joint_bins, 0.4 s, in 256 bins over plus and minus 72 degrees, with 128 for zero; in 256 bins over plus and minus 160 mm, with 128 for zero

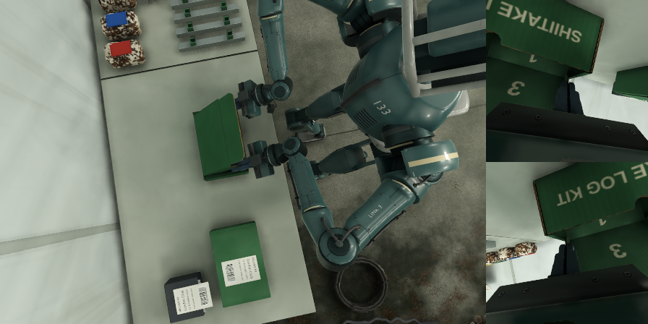R joints 113 21 -131 124 -151 77 131, 509 -98 927, 87 -4 -49, 7 100 5, 2. L joints 102 31 -119 124 -157 81 117, 514 106 928, 87 2 -49, -6 100 -6, 2. Torso joints 336. Base. Camera 513 221 1822, -3 -14 -99, -98 20 0

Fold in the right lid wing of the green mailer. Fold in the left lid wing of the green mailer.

126 126 126 128 122 133 133 0 125 127 126 129 120 132 132 0 128 128 128 128
